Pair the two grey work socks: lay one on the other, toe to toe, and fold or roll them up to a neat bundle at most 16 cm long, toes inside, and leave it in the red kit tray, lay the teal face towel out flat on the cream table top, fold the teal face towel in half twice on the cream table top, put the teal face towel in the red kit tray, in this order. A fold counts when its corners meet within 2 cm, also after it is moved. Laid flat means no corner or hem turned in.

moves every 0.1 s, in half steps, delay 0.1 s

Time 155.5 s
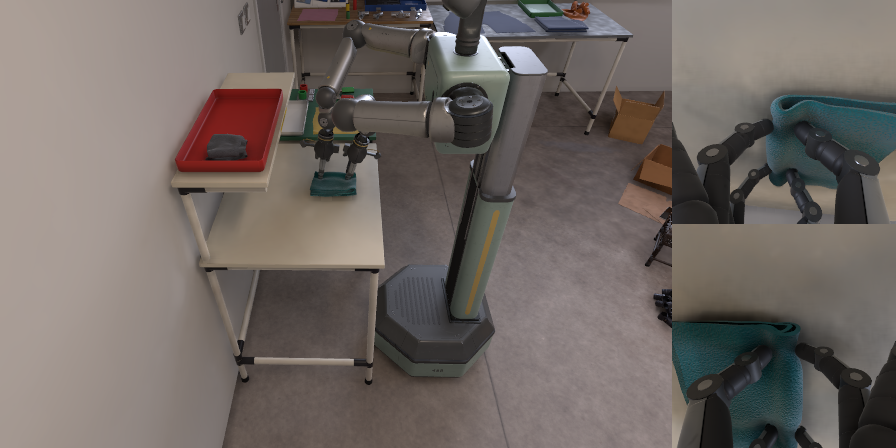C542 R479755607484599493503507600020t500480644i523603629m500518647r477599632e516641666 L506755604470595509493507400018t500519644i523397629m500483647r477397629e505655536

R502502496502500500500t500503501m500494500 L503508494t500502501m500505500
R501502494t500504500 L503508494506500497500m500506500
R501502492502500500500t500505500m500493499 L503508494506500497500
R501504492t500505500m500493499 L503508492m500507499
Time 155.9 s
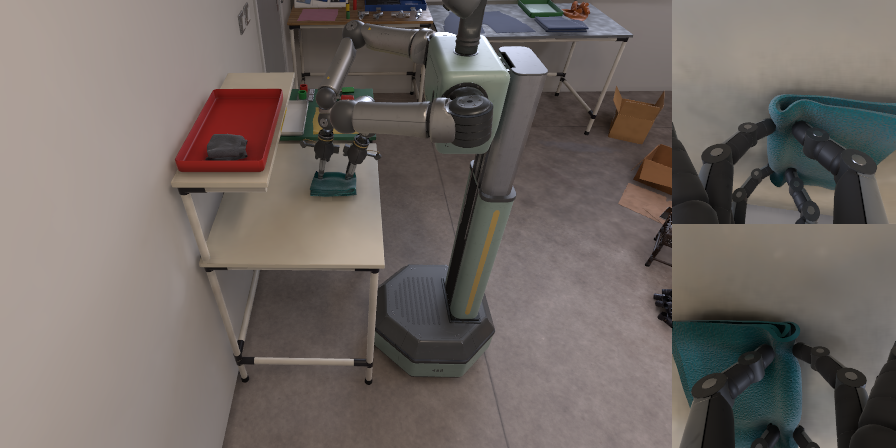C542 R479755607484599494503507600015t500482645i523603629m500515647r477599632e516641665 L506754604470595512493510401014t500517644i523397629m500485648r477397629e504655533

R501504492502500500500t500505500m500499499 L503508490t500497500i500501501m500510496
Rt500505500 L503508492502500498500t500488496i500504503m500524488r500503503
Rt500508497i500499501m500485494r500502498 Lt500480491i500506505m500535479r500506505
Rt500516492i500496503m500470486r500499500 Lt500480490i500506505m500534478r500508506
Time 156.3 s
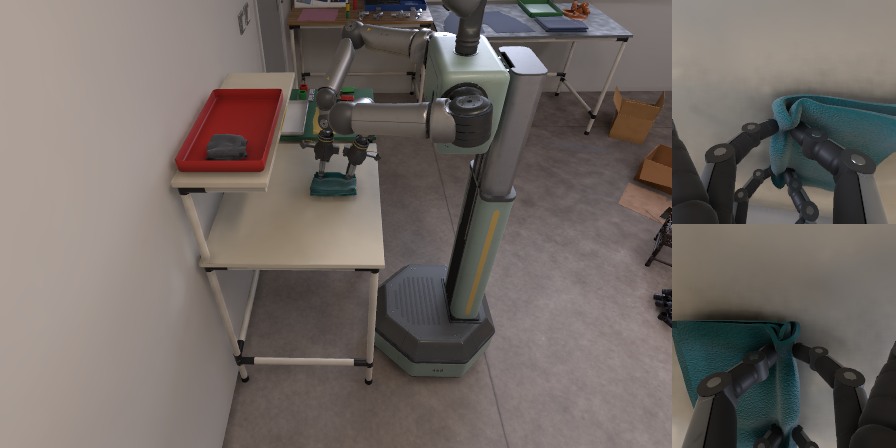C542 R479755605484599495503506600011t500487645i523603629m500515647r477599632e515641664 L506755603470595513492511401005t500513642i523400631m500491646r477399630e503655532

Rt500523487i500493506m500461477r500496503 L504506500502500500500t500481491i500506505r500506505
Ri500494505r500495504 Li500506505r500506505
Rt500522488i500494505r500496503 Li500507505r500507505
R500502500i500494505r500498502 L504504498i500506504r500506504
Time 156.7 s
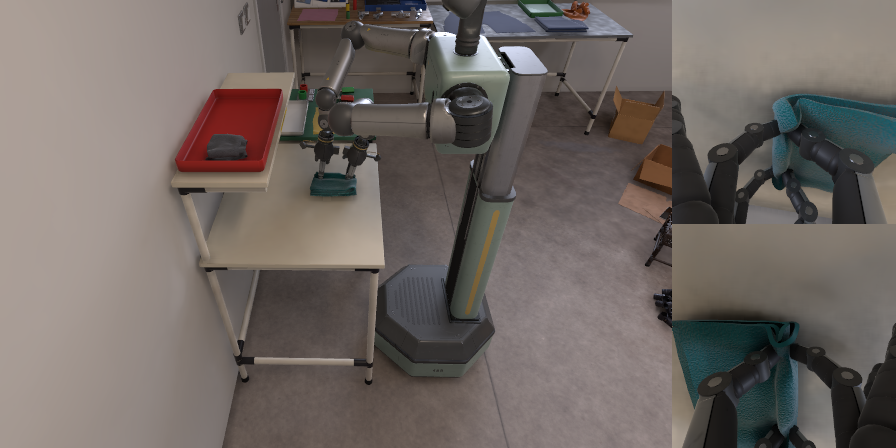C542 R479755605484599495503506600005t500488644i523596635m500511646r477592638e515641664 L506755603470594513492511401003t500512642i523407637m500491645r477406637e503655532

R500494498i500494505r500498501 L504496496
R502482496r500498501 L503486494i500504502r500504502
R501468492e495474492 L503470490i500504502r500504502
R501456488i500499501e495472492 L503458486i500504502r500505503
